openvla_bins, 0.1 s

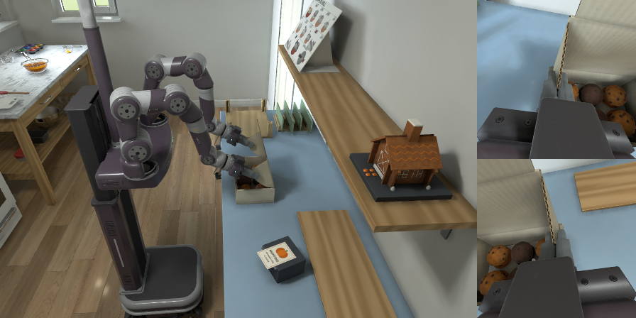R 72 65 1359, 86 36 36, 10 57 -81, 6. L 60 -73 1549, 87 40 31, 1 59 -81, 6. Base. Camera 997, 0 -82 -58

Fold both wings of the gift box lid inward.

125 131 131 130 139 122 1 125 132 129 127 131 116 0 128 128 128
